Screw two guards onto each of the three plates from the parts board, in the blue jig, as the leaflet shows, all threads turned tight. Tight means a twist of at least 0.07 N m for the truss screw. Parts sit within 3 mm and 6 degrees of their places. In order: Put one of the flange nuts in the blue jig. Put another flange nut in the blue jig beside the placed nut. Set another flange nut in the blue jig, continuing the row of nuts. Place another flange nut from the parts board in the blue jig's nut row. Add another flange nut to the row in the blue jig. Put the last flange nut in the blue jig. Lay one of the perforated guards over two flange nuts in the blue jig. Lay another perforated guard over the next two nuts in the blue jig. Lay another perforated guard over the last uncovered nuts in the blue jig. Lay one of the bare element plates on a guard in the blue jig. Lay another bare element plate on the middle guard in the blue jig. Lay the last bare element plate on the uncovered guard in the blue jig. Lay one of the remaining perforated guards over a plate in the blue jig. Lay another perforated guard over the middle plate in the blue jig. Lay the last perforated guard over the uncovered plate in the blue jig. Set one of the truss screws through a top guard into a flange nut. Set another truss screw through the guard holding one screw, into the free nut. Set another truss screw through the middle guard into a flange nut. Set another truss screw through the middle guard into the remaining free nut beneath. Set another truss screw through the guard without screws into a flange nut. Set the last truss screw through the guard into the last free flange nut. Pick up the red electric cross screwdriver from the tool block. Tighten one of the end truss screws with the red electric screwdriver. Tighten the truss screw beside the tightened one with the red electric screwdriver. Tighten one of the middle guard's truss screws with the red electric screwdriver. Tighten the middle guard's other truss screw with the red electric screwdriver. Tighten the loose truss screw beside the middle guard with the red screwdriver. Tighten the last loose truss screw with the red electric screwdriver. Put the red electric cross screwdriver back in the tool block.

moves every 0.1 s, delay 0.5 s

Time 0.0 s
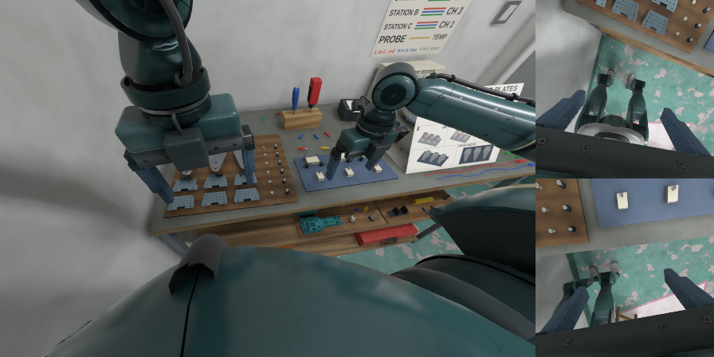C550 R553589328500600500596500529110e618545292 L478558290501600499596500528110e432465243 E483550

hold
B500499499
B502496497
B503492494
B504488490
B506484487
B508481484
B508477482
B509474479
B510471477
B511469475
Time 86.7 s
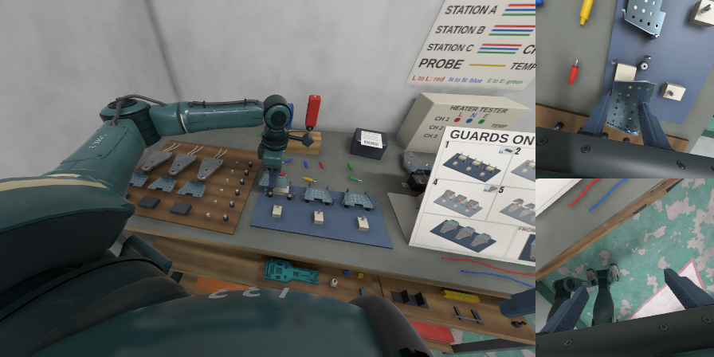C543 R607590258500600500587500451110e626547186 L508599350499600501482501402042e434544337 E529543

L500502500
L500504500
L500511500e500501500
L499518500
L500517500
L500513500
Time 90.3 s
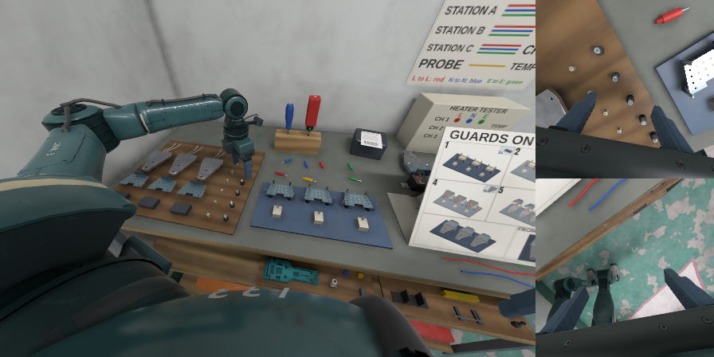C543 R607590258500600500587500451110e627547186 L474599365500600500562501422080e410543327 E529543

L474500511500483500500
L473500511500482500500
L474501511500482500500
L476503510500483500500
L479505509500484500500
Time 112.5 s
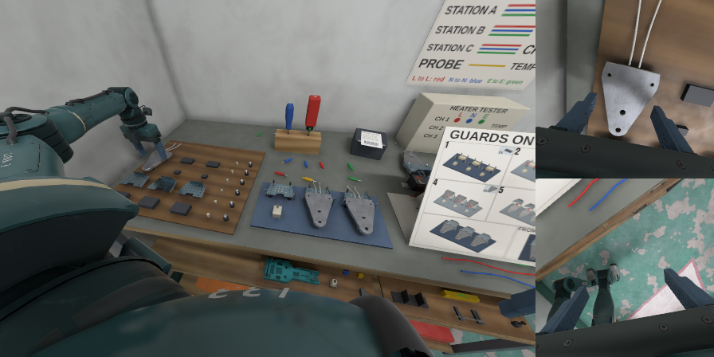C543 R607590258500600500587500451110e627547186 L391605391500600500597500478079e397543316 E529543

hold
hold
L500500500500500500479
hold
hold
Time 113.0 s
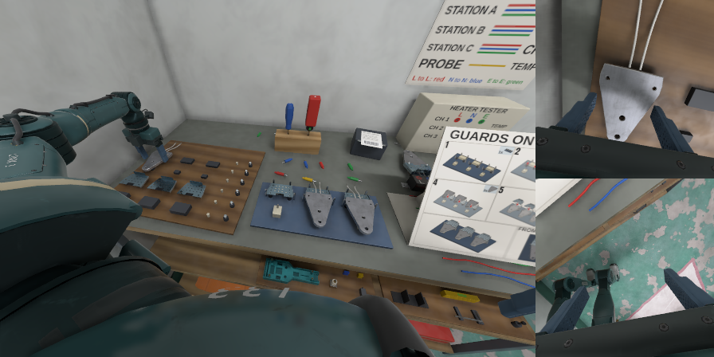C543 R607590258500600500587500451110e627547186 L391609391500600500597500478079e397544317 E529543

hold
hold
hold
L500489500
L500478500
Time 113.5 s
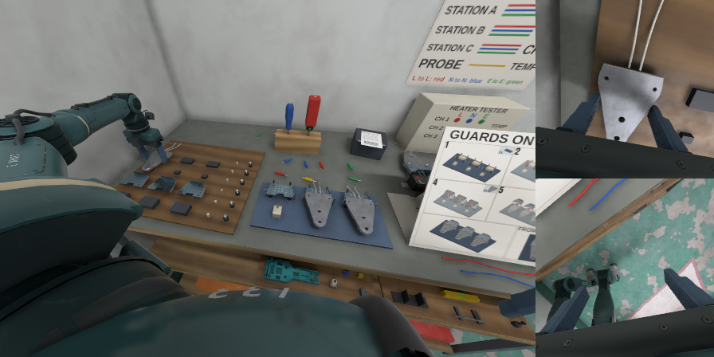C543 R607590258500600500587500451110e627547186 L391609391500600500597500478070e397544317 E529543

L501468499
L503463498
L512460494
L524460489
L536472484
L545486479500499499500
L549495477
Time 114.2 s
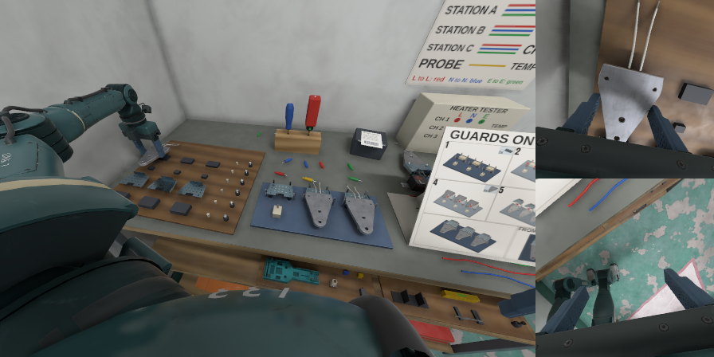C543 R607590258500600500587500451110e627547186 L391599391500600500597500478070e396541315 E529543

L550499476
L551500476
L549501476
L551501476
L551500476500499499500
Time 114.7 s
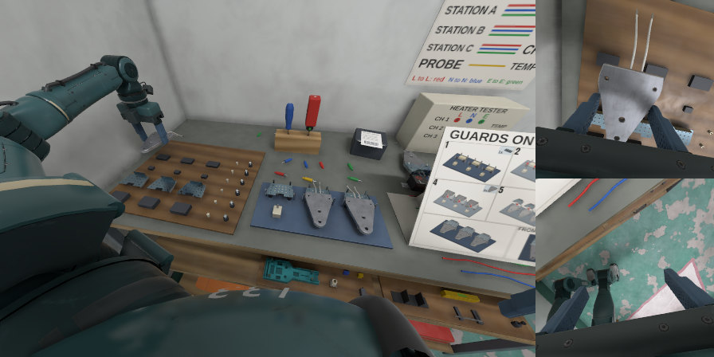C543 R607590258500600500587500451110e627547186 L408584383499600501598501478070e391540309 E529543

Re501500500 L550500476e508496510
L551500476
L551499477
L550501476
L549500476
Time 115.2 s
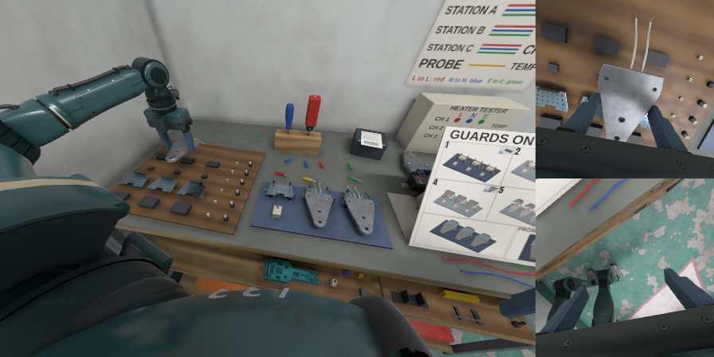C543 R607590258500600500587500451110e627547186 L436584369499600501598501479070e391540310 E529543

L549500477499499499500
L551500478e528496523
L551499480e534493524
L552499483e538494524
L551500486e541495522
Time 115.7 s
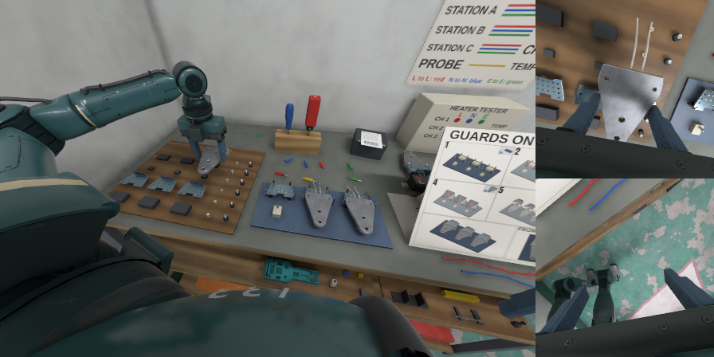C543 R607590258500600500587500451110e627547186 L463584356499600501598501479070e400539319 E529543

L549506486501499500500
L545514486
L531526486
L515534487
L505532489
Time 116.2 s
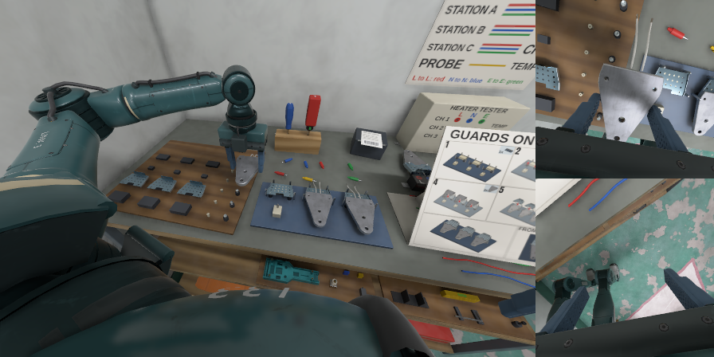C543 R607590258500600500587500451110e627547186 L491584344499600501598501480070e420536332 E529543

L500524493
L499513496
L499504499
hold
hold
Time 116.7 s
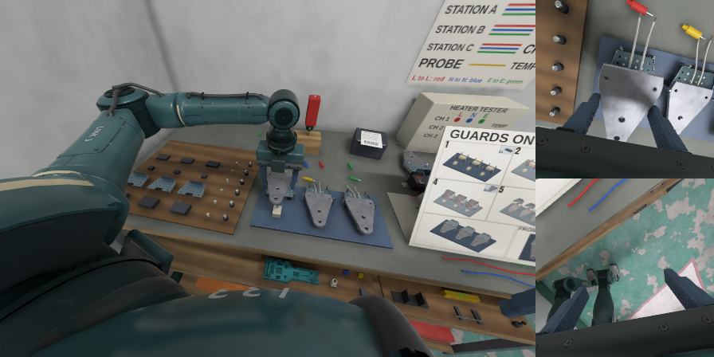C543 R607589258500600500587500451110e627547186 L508596337499600501598501481070e433541337 E529543

L500501500
L500503500
L500508500
L500512500
L500513500
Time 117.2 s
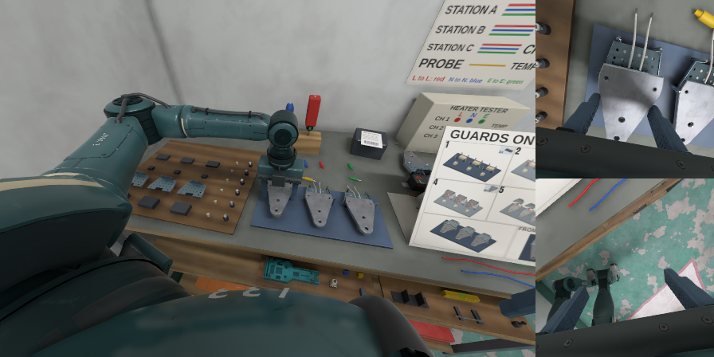C543 R607589258500600500587500451110e627547186 L508601335499600501598501481070e433543337 E529543

L500510500
hold
hold
L500501499500500500510
L500501499500500500509
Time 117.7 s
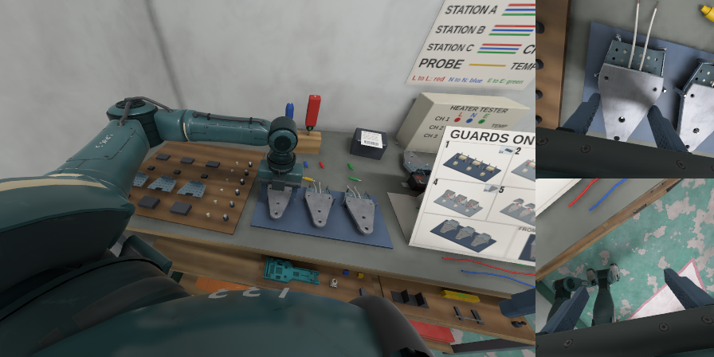C543 R607589258500600500587500451110e627547186 L508606335499600501598501481070e433545337 E529543

L500501500
hold
L500498500
L500490500
L499482500500501500460e497490500
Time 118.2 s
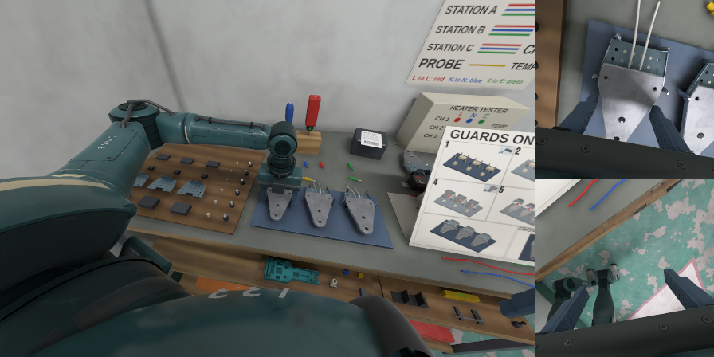C543 R607589258500600500587500451110e627547186 L508608335499600502598501481079e433546337 E529543

L495481501500504500460e494488499
L490485503499507500460
L483492506500512500460
L477497507500516500460
L474499507500517500500
L473500508500517500500
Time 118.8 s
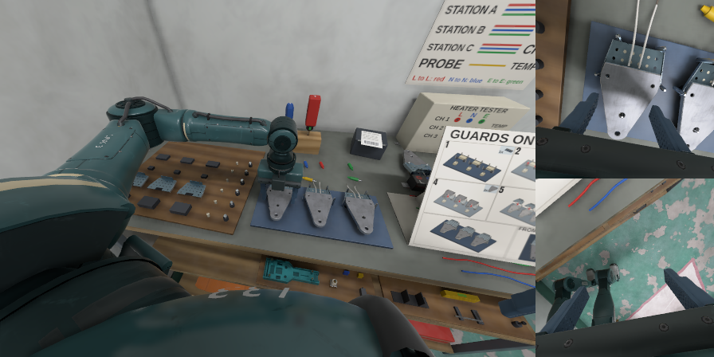C543 R607590258500600500587500451110e626547186 L507602335499600502598501480065e432542336 E529543

L473501508500518501500
L474501508500518501500
L474500507500518501500
L474500507500517501500
L474500508500517500500
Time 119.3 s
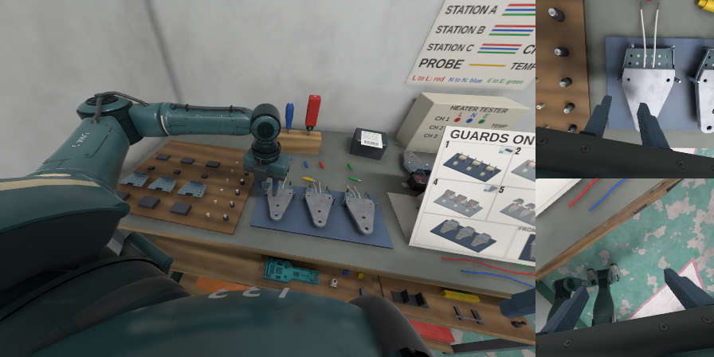C543 R607589258500600500587500451110e627547186 L496599339500600501589500455032e419542332 E529543

L474500508500518500500
L474500508500518501500
L474500508500517501500
L473500508500518501500
L474500507500518500500
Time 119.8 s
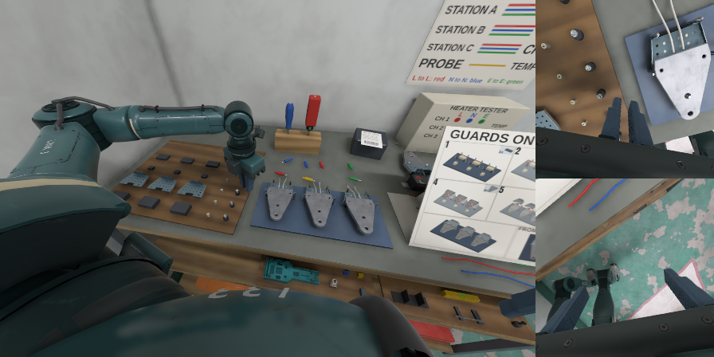C543 R607589258500600500587500451110e627547186 L481599343500600501569501428012e407542325 E529543

L474500507500518500500
L474500507500518501500
L474500508500517501500
L474500508500517501500
L473500507500518500500
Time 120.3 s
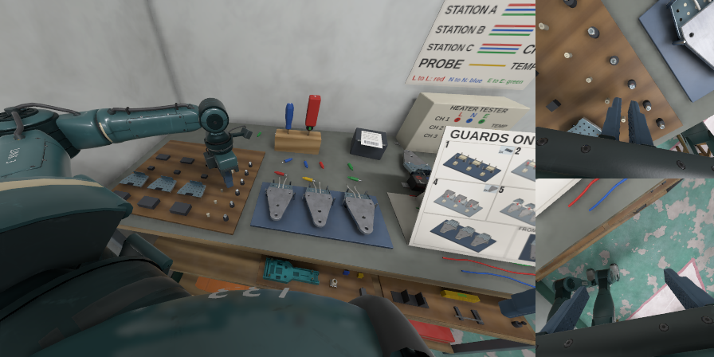C543 R607589258500600500587500451110e627547186 L467599348500600500540500408012e397542316 E529543

L474500507500518500500
L474501508500518501500
L476503507500517501500
L483508505500512500500
L490512503501506500500
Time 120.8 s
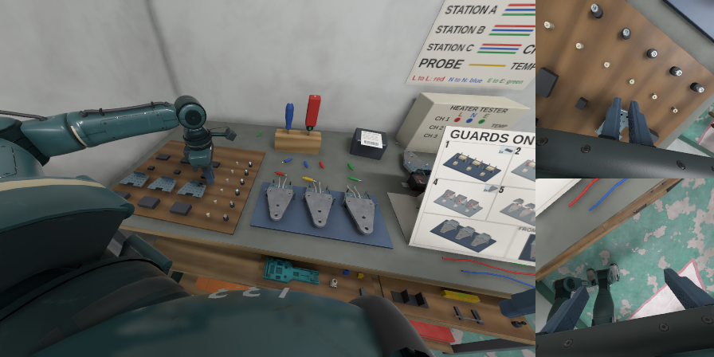C543 R607589258500600500587500451110e627547186 L452599352500600500507500400012e390541308 E529543

L496509501
L499503500
hold
hold
L501502501
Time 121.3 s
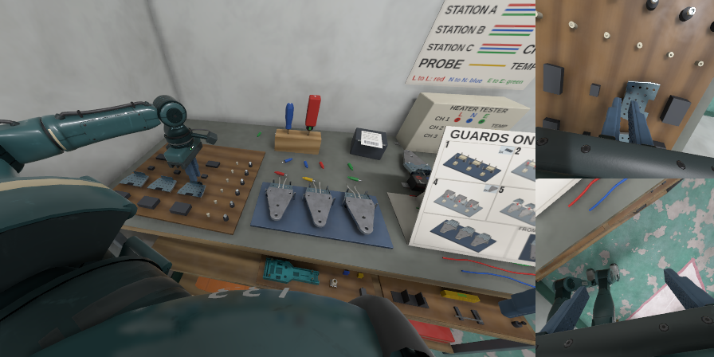C543 R607589258500600500587500451110e627547186 L440603356500600500479500402012e386541303 E529543

L501505501
L500509500
L500511500
L500507500
hold
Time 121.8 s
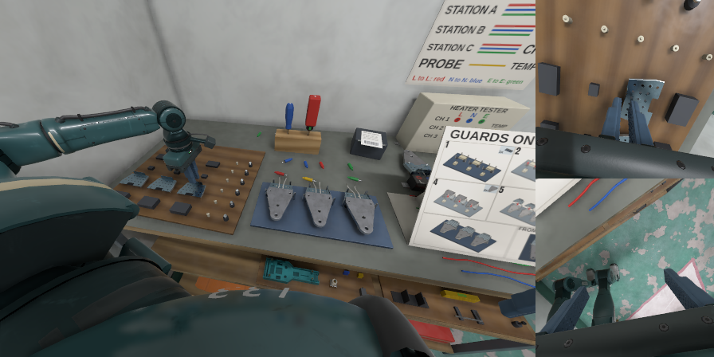C543 R607589258500600500587500451110e627547186 L440604356500600500478500402012e386541303 E529543

hold
L500500500500500500488
hold
hold
hold
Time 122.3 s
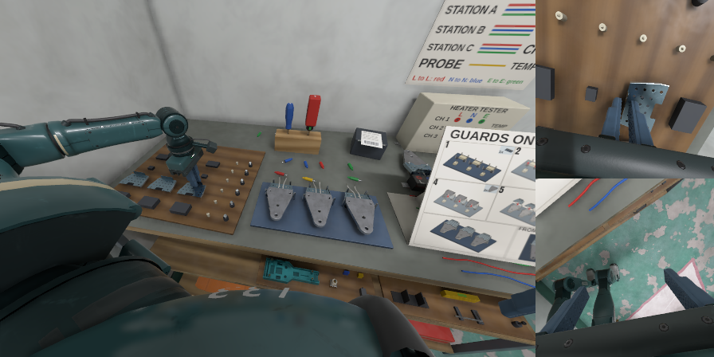C543 R607589258500600500587500451110e627547186 L440607356500600500478500402012e387541303 E529543

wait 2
L500490500
L502480500
L512478499
L525483497
L540491497499500500500
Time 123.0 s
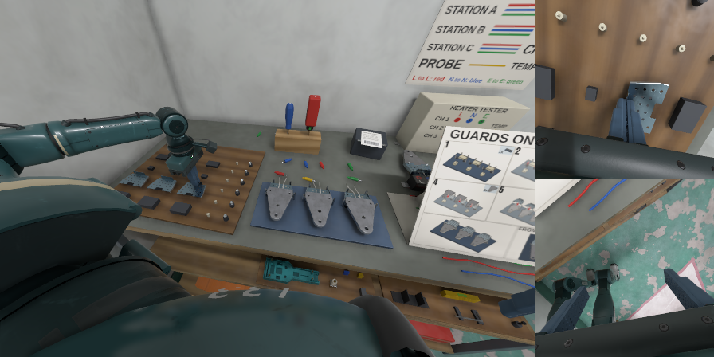C543 R607589258500600500587500451110e627547186 L440607356500600500478500402000e387541303 E529543

L550497496e524499532
L554500495e529497534
L555500495e532499533
L555500495499500500500e537500533
L555500495e540499530
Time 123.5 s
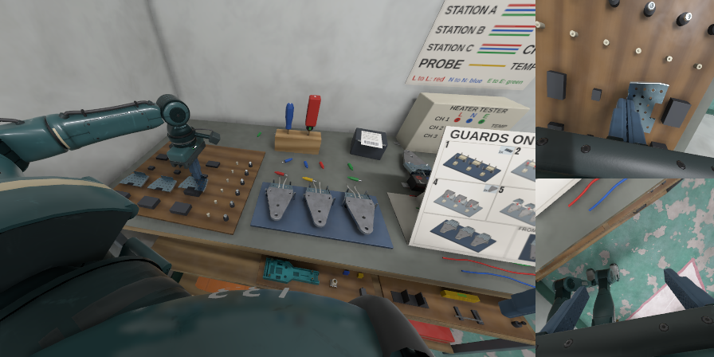C543 R607589258500600500587500451110e627547186 L448598355500600500479500402000e391542309 E529543

L554499496500499500500
L553500495
L554500495
L554500496499500499500
L554500496e549498514
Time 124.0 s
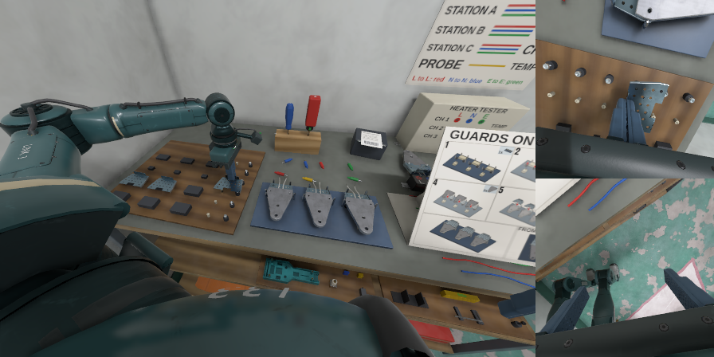C543 R607590258500600500587500451110e627547186 L478598352499600499479499402000e410541327 E529543

L554500495
L554499495500499500500
L554500495
L553500496
L554499496
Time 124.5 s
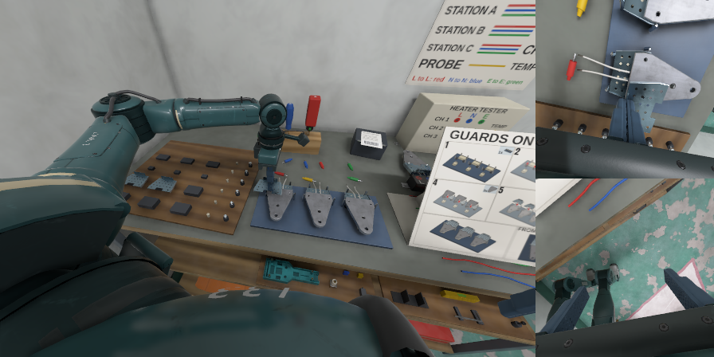C543 R607590258500600500587500451110e627547186 L508599349499600498480498402000e437541338 E529543

L554499495e554497490
L553500495
L553499497
L551501497500499500500
L537504498
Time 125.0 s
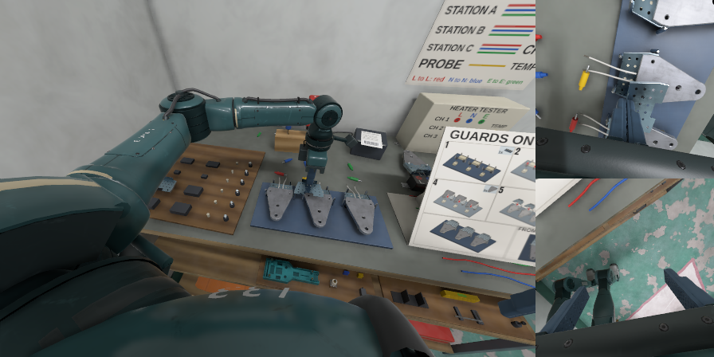C543 R607590258500600500587500451110e627547186 L538599346499600497480497402000e467542338 E529543

L523507499
L510506501
hold
hold
hold
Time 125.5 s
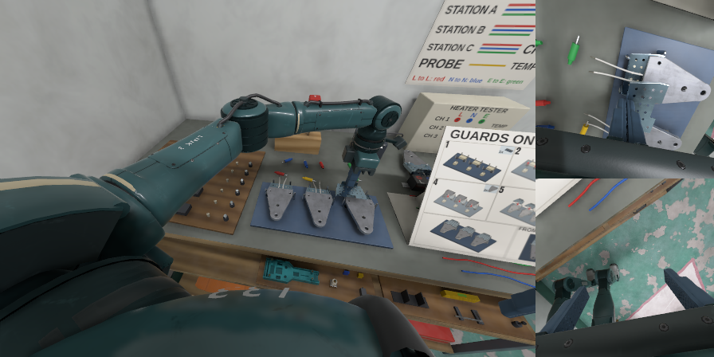C543 R607589258500600500587500451110e626547186 L567599343498600496481496402000e496542325 E529543

hold
hold
hold
L500500501
hold
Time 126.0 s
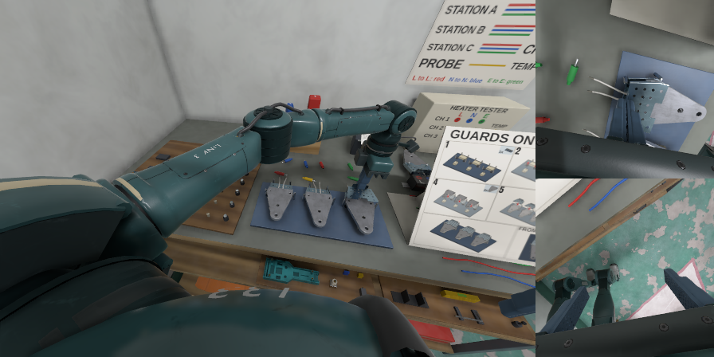C543 R607589258500600500587500451110e627547186 L571601343499600497481497402000e499543323 E529543

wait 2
L500501499
L500503499499500501500
L500507500
L500510500
L500509500
L500507500
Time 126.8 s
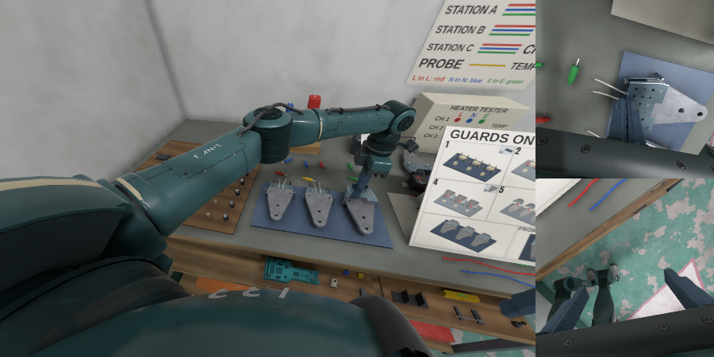C543 R607589258500600500587500451110e627547186 L571601343499600497481497402000e499543323 E529543

L500504500
hold
L500501500
hold
L500501500500500500512
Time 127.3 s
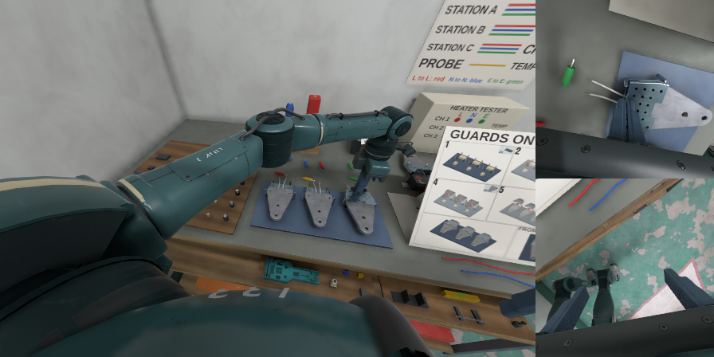C543 R607589258500600500587500451110e627547186 L571605343498600496481495402000e500545322 E529543

hold
hold
hold
L500499500
L500493500
L498487500
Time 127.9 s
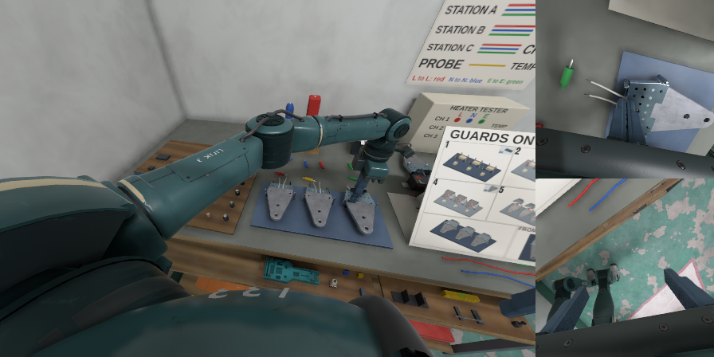C543 R607589258500600500587500451110e627547186 L571605343498600496481495402009e500546322 E529543

L488486501e484490512
L476489503e470491520
L462494505e457494526
L453498505500501500500
L449500506
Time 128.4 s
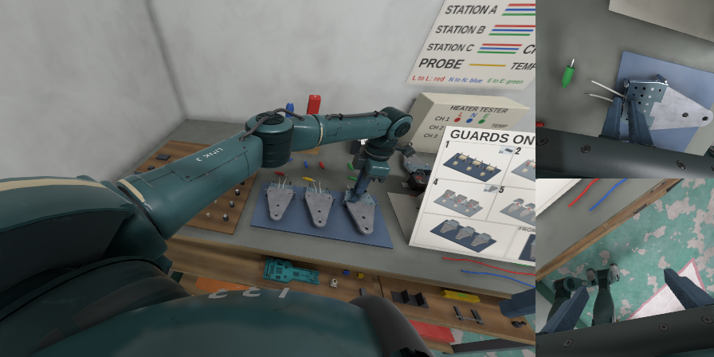C543 R607589258500600500587500451110e626547186 L570603343498600496481496402012e500544323 E529543

L449500506
L448500505500500500500
L448500505
L448500506e449497504
L448501506499501500500
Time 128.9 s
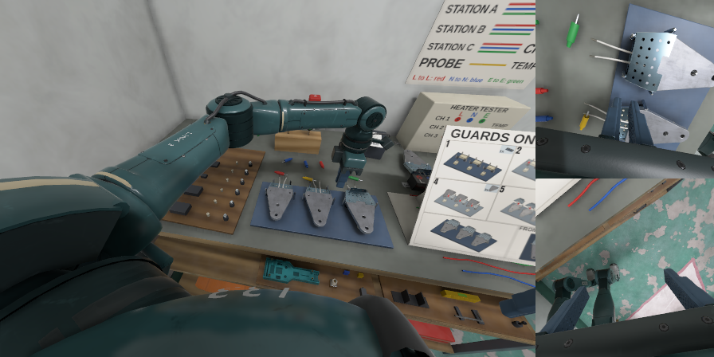C543 R607589258500600500587500451110e627547186 L549599346498600497480497402012e476541335 E529543

L449500506
L449500506
L449500506500500501500
L448501506
L449500506501501500500e455497483
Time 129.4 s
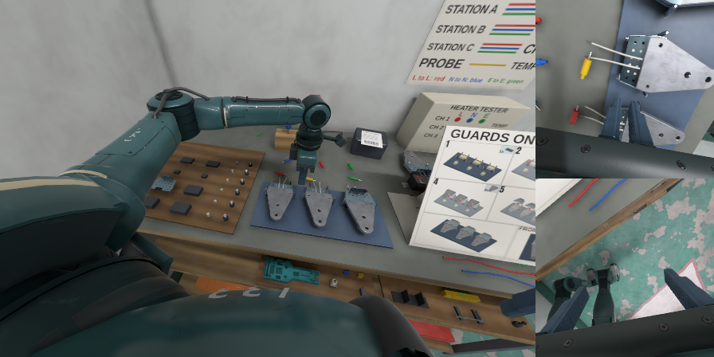C543 R607589258500600500587500451110e627547186 L520599349499600497480497402012e446541339 E529543

L448500506e456496480
L449500505e459498478
L449501505e462499476
L449500506
L448500506
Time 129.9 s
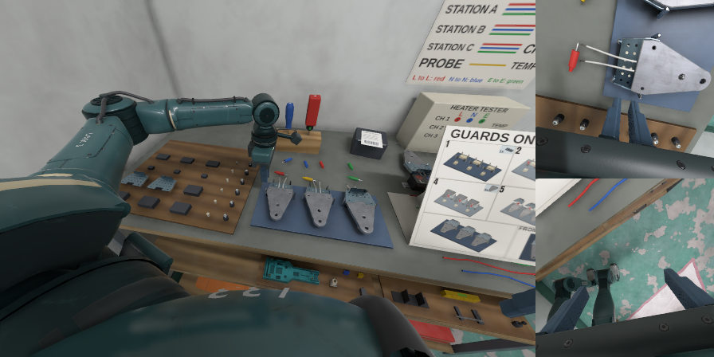C543 R607589258500600500587500451110e627547186 L492599353499600498479498402012e420541332 E529543

L448500506500501500500
L448500506501501500500
L449500506
L449500505
L449501505
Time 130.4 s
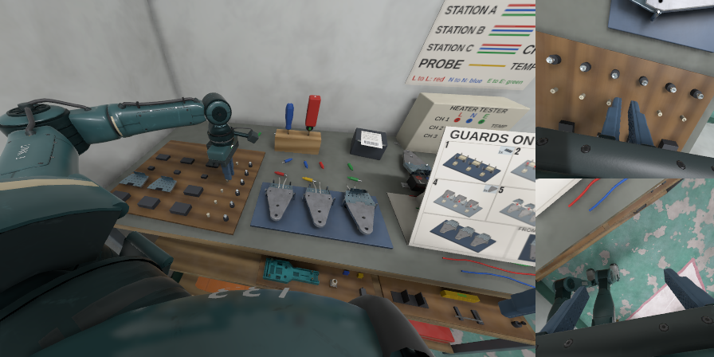C543 R607590258500600500587500451110e627547186 L460600356500600498479498402012e399541318 E529543

L449501506
L449500506501501501500
L452501505
L466507504
L482512502
